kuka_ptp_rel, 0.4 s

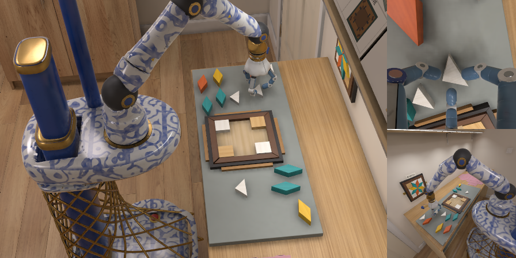R joints -32 46 -6 90 5 44 82, 519 239 837, 0 -1 -100, 53 -85 1, 36, tips 0 -26 133, 22 13 132, -22 13 133. Torso joints 529. Base. Camera 283 -1316 2230, 0 70 -71, 100 -6 -7

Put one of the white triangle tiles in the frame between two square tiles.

PTP_REL {A1 0.27, A2 0.74, A3 0.22, A4 0.02, A5 0.27, A6 -0.74, A7 -0.31}
GRIP(36.1)
